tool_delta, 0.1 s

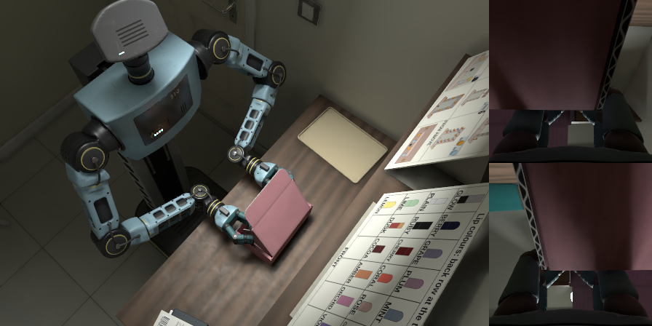R 10 1199 372, 78 -7 -63, 63 -1 78, 0, tips 19 -9 129, 19 4 130, -19 4 129, -19 -8 131. L 137 1196 525, 79 -7 -61, 61 2 79, 0, tips 19 11 129, 19 -2 129, -19 -4 130, -19 9 131. Base. Camera 2151, -1 89 46, 100 1 0

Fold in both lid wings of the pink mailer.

R503499499499499499500t500518490i500471479m500474482r500534476 L503503500501498502500t500483492i500527480m500527480r500465476 B500500500
